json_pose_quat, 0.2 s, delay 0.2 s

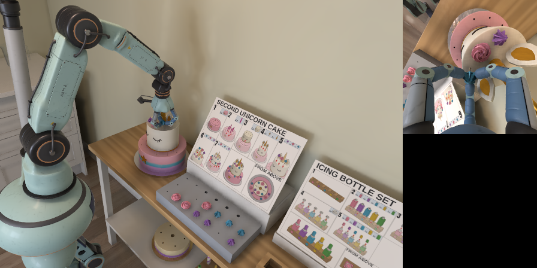R 434 137 190, 5 10 -99, 85 52 9, 23, tips 0 -19 131, 17 10 131, -17 10 131. Base. Camera 63 -872 845, 41 73 -54, 89 -44 8
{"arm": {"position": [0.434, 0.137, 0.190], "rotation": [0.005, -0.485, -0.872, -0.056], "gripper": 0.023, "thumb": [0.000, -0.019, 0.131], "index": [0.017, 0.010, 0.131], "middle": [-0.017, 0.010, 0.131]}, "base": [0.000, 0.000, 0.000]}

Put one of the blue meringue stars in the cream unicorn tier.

{"arm": {"position": [0.434, 0.137, 0.186], "gripper": 0.008, "thumb": [0.000, -0.017, 0.130], "index": [0.014, 0.008, 0.130], "middle": [-0.014, 0.008, 0.130]}}
